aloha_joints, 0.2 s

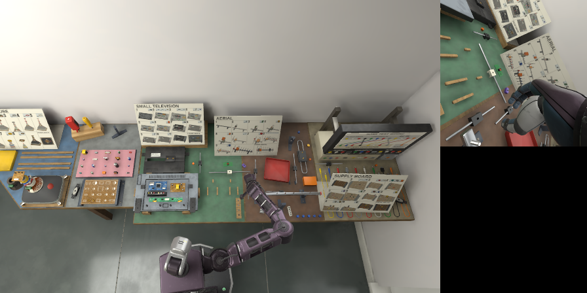R joints 104 81 -125 106 54 -39 27, 476 -403 903, 5 -25 -97, 98 21 -1, 28, tips 12 19 105, 20 60 105, 5 59 105, -8 33 56, -18 33 50. Torso joints 664. Base. Camera -13 -140 2472, 43 -7 -90, -14 -99 1
[1.814, 1.416, -2.183, 1.845, 0.946, -0.675, 0.476, 0.34, 0.012, 0.019, 0.105, 0.020, 0.060, 0.105, 0.005, 0.059, 0.105, -0.008, 0.033, 0.056, -0.018, 0.033, 0.050, 0.664, 0.000, 0.000, 0.000]

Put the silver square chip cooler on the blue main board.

[1.813, 1.415, -2.184, 1.844, 0.946, -0.675, 0.476, 0.34, 0.012, 0.019, 0.105, 0.020, 0.059, 0.105, 0.005, 0.059, 0.105, -0.008, 0.033, 0.056, -0.018, 0.033, 0.049, 0.664, 0.015, 0.031, -0.114]
